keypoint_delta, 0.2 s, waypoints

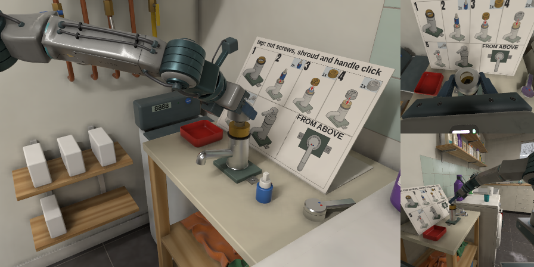R 90 290 652, 55 64 55, 70 1 -71, 56. Base. Camera 1235, 0 47 88, 100 1 0

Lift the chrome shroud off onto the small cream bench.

R497475489509501493494501507 B500500500
